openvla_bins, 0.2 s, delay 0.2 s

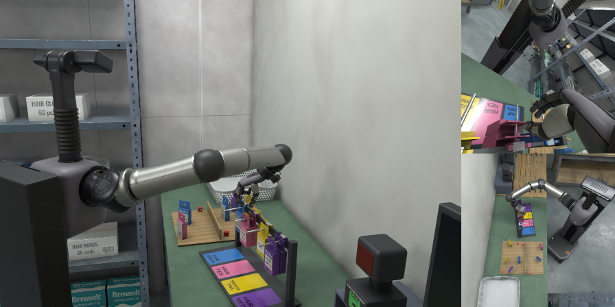R 53 165 1250, -5 96 27, -97 -11 21, 15, tips 12 26 105, 20 53 105, 5 53 105, -8 34 56. Base. Camera 721, 1 -97 -26

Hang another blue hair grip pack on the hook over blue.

128 128 128 127 129 128 48 128 128 128 128 128 128 128 128 128 128 128 128 128 128 128
